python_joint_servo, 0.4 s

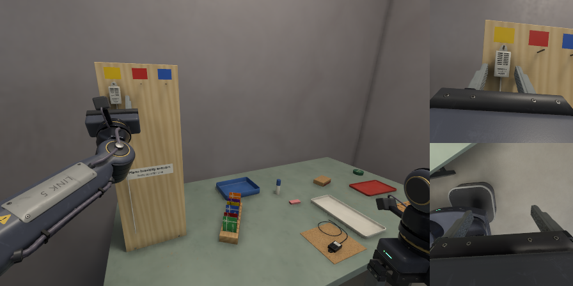R joints 8 -11 4 90 -19 99 -7, 304 -345 981, 0 0 -100, 0 -100 0, 110. L joints -24 11 -5 77 -142 41 -68, 599 268 1314, 82 32 47, 36 -93 0, 50. Torso joints 292. Base. Camera 65 -1 1353, 96 -1 -29, -1 -100 0
right.servo_j([0.137, -0.188, 0.072, 1.577, -0.340, 1.721, -0.122])
right.gripper.move(0.110)
left.servo_j([-0.423, 0.196, -0.092, 1.340, -2.482, 0.720, -1.195])
left.gripper.move(0.050)
torso.move(0.292)
base.move(0.000, 0.000, 0.000)

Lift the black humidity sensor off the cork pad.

right.servo_j([0.145, -0.159, 0.075, 1.559, -0.352, 1.684, -0.068])
right.gripper.move(0.070)
left.servo_j([-0.440, 0.171, -0.084, 1.376, -2.471, 0.743, -1.215])
